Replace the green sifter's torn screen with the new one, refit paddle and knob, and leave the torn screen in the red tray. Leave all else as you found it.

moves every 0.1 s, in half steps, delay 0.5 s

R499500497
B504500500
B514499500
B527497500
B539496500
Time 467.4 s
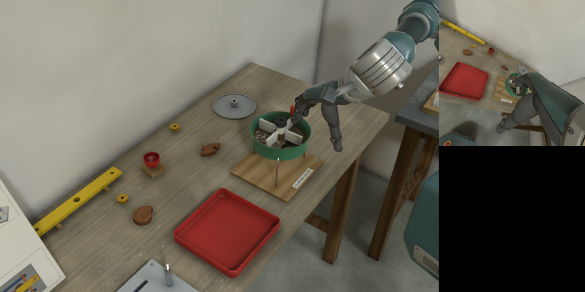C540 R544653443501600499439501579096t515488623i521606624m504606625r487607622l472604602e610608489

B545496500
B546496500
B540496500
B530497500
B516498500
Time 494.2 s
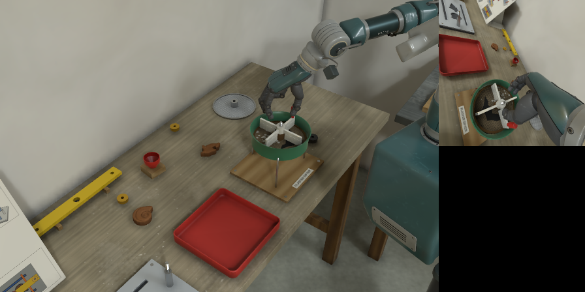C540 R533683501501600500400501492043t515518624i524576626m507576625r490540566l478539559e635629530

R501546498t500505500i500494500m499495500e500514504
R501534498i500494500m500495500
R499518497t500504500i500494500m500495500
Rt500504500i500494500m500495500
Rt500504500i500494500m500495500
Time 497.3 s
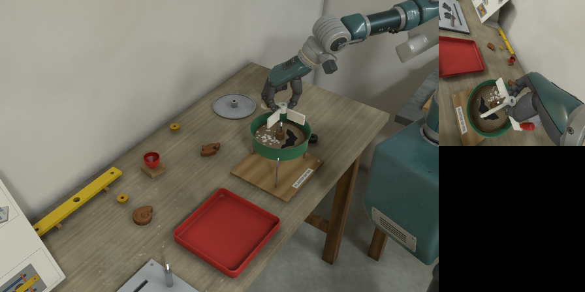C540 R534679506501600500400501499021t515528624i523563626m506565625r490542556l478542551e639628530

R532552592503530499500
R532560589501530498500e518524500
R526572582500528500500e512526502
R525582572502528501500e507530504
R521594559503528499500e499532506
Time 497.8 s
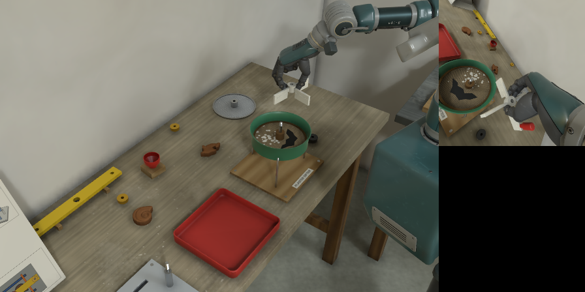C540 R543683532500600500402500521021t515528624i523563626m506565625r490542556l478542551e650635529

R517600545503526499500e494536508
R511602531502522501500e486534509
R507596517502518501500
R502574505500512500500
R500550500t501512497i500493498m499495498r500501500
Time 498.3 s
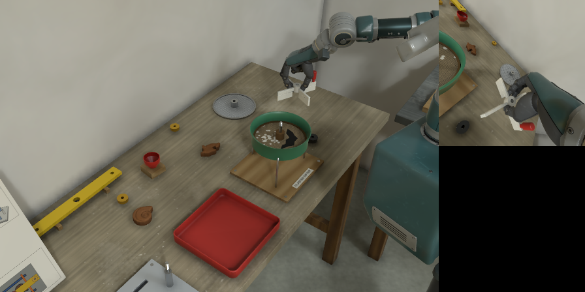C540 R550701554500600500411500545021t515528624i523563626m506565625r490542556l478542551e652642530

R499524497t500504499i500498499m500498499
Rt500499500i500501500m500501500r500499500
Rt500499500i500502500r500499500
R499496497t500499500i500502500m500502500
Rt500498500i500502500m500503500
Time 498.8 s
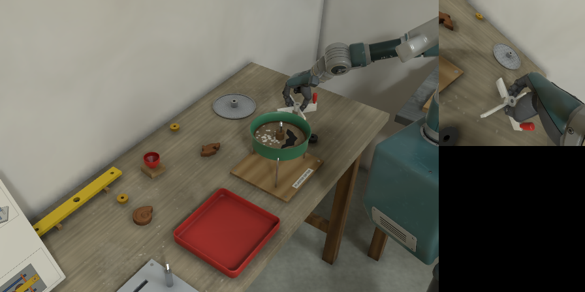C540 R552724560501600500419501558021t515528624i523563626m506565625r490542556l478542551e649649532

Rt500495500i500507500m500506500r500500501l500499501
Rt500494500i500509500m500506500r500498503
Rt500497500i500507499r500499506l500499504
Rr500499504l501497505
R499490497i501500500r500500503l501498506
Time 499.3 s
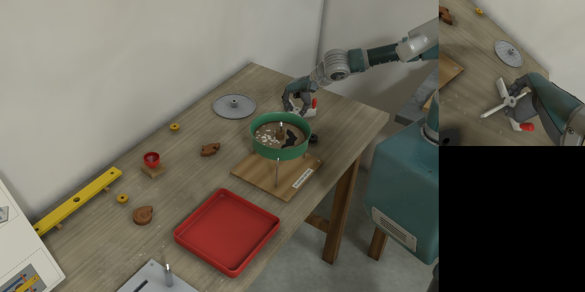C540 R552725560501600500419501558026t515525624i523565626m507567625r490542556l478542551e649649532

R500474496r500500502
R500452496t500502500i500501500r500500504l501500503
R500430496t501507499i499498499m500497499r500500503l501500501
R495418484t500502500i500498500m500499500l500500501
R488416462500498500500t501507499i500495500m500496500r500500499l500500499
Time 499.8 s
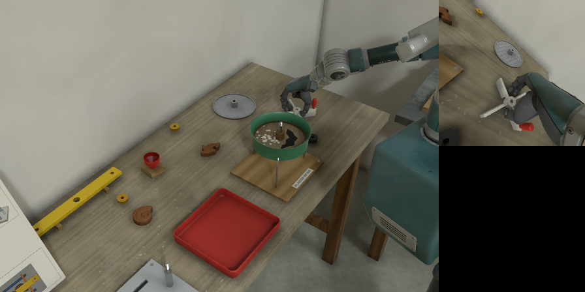C540 R552725560501600500419501558038t515520624i523574625m507573625r490540562l478539556e649649532

R479426437500496500500t500497501i500500501m500501501r500500501l500500501
R473434422500494500500e490466497
R470442412500494500500i500502500
R468446406500494500500
R469450404500494500500
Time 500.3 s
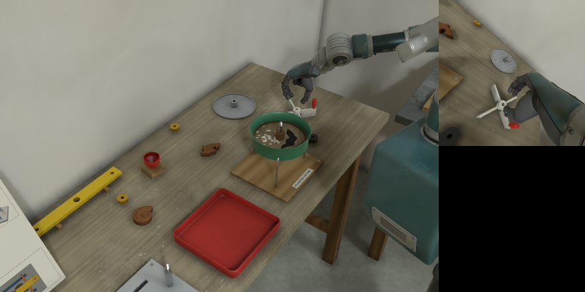C540 R551709557501600500419500558031t515525624i524571625m507571625r490540565l479539559e652644530

R468452403500494500500
R468456403500494500500
R467460401500494500500e454458496
R467466401500494500500
R468472399498494499500
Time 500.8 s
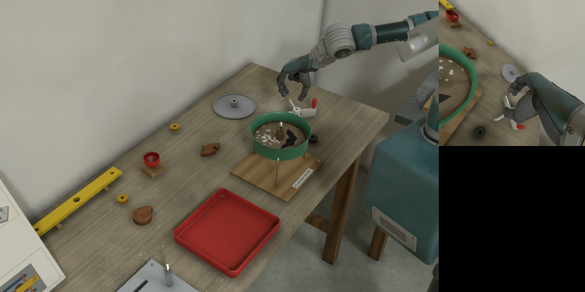C540 R544694536500600500416500554035t515522625i523572625m507572625r490540566l479539560e647636530

R469486409498494499500
R476502426
R485520451500498500500
R493530476
R498528492
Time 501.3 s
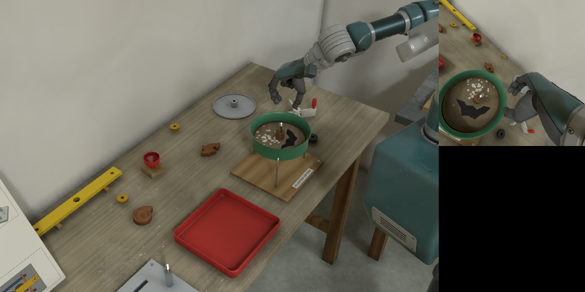C540 R536685511500600501413500550035t515522625i523572625m507572625r490540566l479539560e635626529

hold
hold
hold
hold
hold
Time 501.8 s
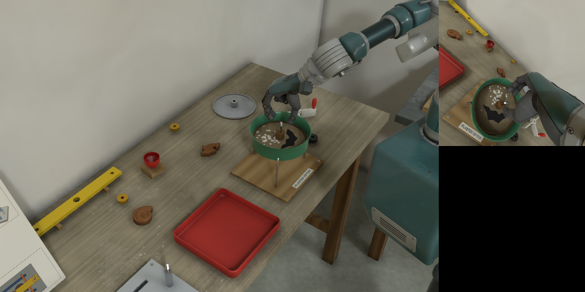C540 R533689501500600500412500548035t515522625i523572625m507572625r490540566l479539560e626626529

R500512500
R500526500
R501542498
R501546498t500504500i500498500m500497500
R501542498t500506500i500495500m500495500
R499530497m500495500e495512504
R499516497t500505500i500495500m500495500
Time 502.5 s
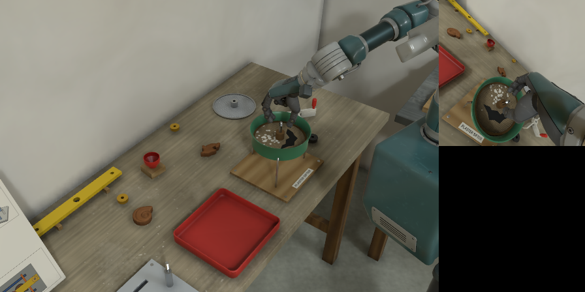C540 R533692501500600500412500548035t515522625i523572625m507572625r490540566l479539560e626627530

Rt500505500i500495500m500495500
Ri500495500m500495500
R499498497t500499500i500495500m500495500
Ri500495500m500495500
Rt500503499i500499499m500499499
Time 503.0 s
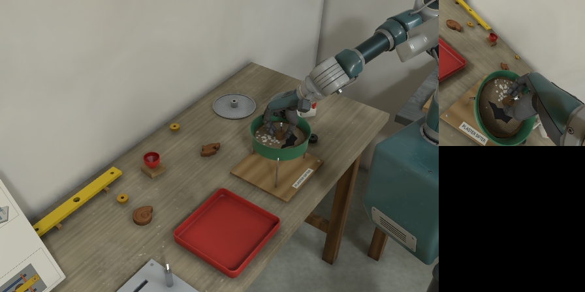C540 R533700501500600500412500548024t515528625i523567625m507567625r490540566l479539560e624631531

Rt501512497i500498499m500498498r500500499l500500499
Rt501519495i499496498m499496497r500500497l501500497
Rt502520494i499492498m499493497
Rr500500497l501501497
Rm500493497r500500497l501500497
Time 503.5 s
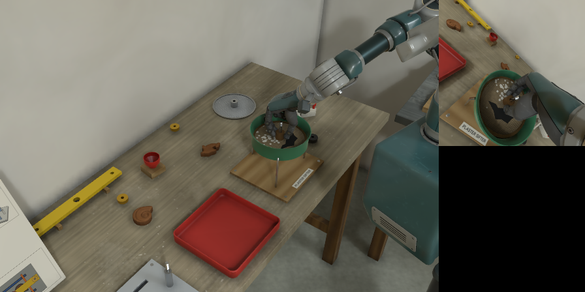C540 R533700501500600500412500548018t515527625i524561626m507560626r490540566l479539560e624631531

R498488499i498492497
R499472497r500500497l500500498
R499448497l500500498
R497430496r500501497l500500498
R496422491
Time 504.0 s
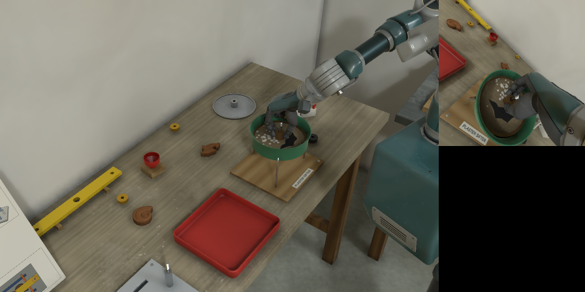C540 R533701501500600500412500548015t515531624i524562625m506561625r490540562l479539556e625631531

R490428481l500501498
R476448460500498500500e471460482
R459472433t502517495r500501499l500501499
R448492411
R443508399
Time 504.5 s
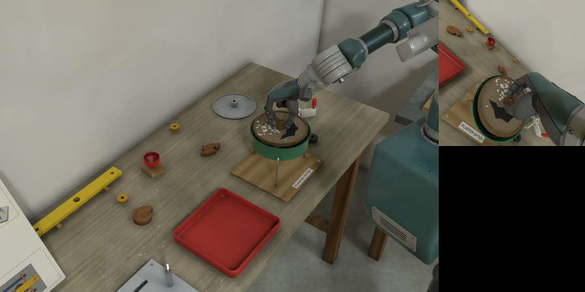C540 R533688501500600500412500548015t515531624i523562625m506561625r490540558l479539553e627625529

R443520399500498500500t501517495r499501499l500501499
R442528401
R444534402e392500452
R444540405e395504446
R447548408500498500500
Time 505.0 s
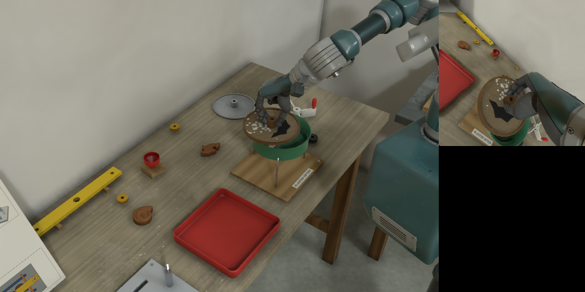C540 R523682485500600500412500547015t515531624i523562625m506561625r490541557l479540551e610617524

R448556411
R452566416e404570458
R456574422e411610471
R463584437e428636482
R473588454501498503500e448646486
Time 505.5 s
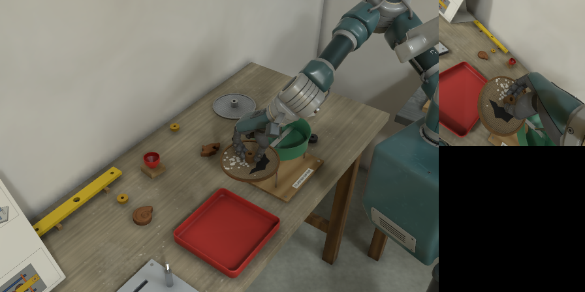C540 R510691461501600500411501546015t515531624i523562625m506561625r490542556l478541551e583618511

R485580469e471628491
R495562484e488600498
R498538495500500500500e498564499
R501516498e502534501
Re503508504
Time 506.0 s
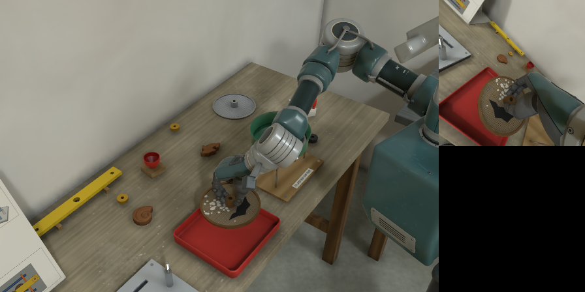C540 R499710443501600500411501546015t515531624i523562625m506561625r490542556l478541551e563644503

R503500499
hold
hold
hold
hold
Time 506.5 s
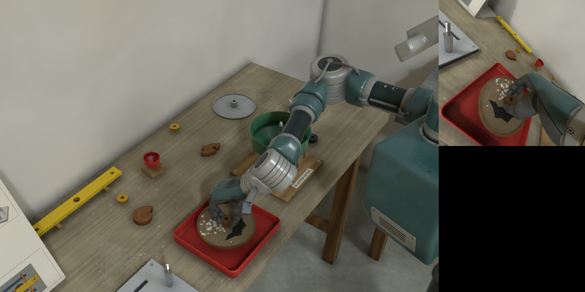C540 R498719441500600500411500545015t515531624i523562625m506561625r490542556l478541551e561658502

hold
hold
R503498499
Ri499491497m500494498r500501500
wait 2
R502508501e504514505
R504520502e505532503
R504532502e509550505
R504534502e510556503
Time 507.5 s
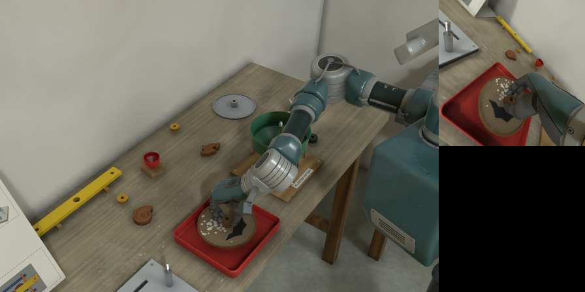C540 R498719441500600500411500545015t515531624i524562625m506561625r490543556l478541551e561658502

R504530502e512552504
R504522502t501513496i499493498m500495498e509540500
Rt500504499i500498499m500498499e507530499
Rt500499500i500501500m500501500
Rt500499500i500501500m500501500e503514499
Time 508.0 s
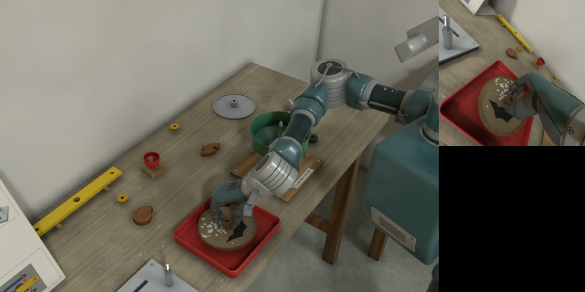C540 R499723442500600500411500545015t515532624i524562625m507561625r490543556l478541551e563666503

Rt500499500i500502500m500502500
Rt500498500i500503500m500503500
Rt500495500i500505500m500506500r500499501l500499501
Rr500500503l501498503
Ri500502500r500499504l501498505
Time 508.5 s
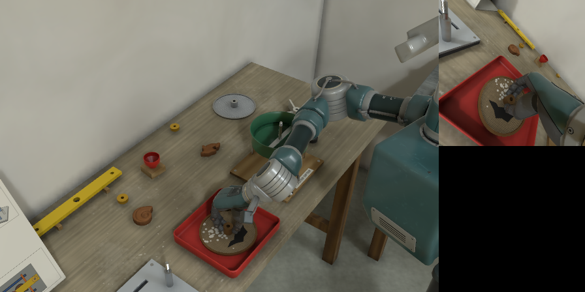C540 R499727442500600500411500545018t515530625i524563625m507562625r490543556l478541551e564673503

Rr500498507
R501490498e504506502
R501472498r500499505l500501503e503510499
R503446504t500497500i500503500m500503500r500500502e504504502
R503420515500502500500r500500502l500500503e503476511
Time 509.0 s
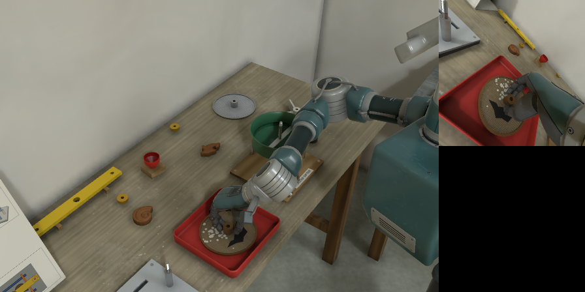C540 R499727442500600500411500545028t515525625i524569625m507568625r490542558l478540553e564674503

R503410538500504500500e511432531
R504416565500506500500e526416545
R507432590500506500500e545416556
R508446604500506500500e559436559
R507456610500506500500e566460558
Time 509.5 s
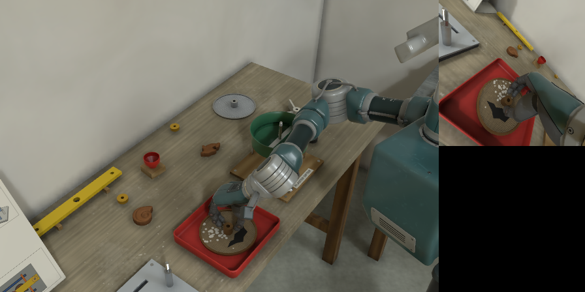C540 R499720443500600500411500545032t515523625i524570625m507570625r490540565l478540558e565673504

R508466613500508500500
R507472615500508500500
R507480615500508500500
R507482615502508501500
R507486615502510501500
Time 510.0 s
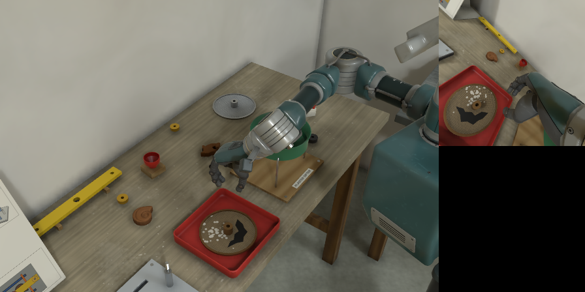C540 R500702463500600500413500550035t515522625i524572625m507572625r490540566l478539559e576656517

R507490615502510501500
R504494616500508500500
R506496616500508500500
R506500616500508500500
R507502615502510501500
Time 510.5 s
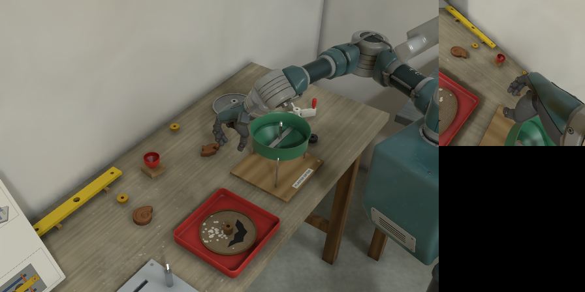C540 R501696492500600500417500555035t515522625i524572625m507572625r490540566l478539559e592653527

R505506614502510501500
R505510614502508501500
R507514615500508500500
R508518613500508500500
R506524612502508501500
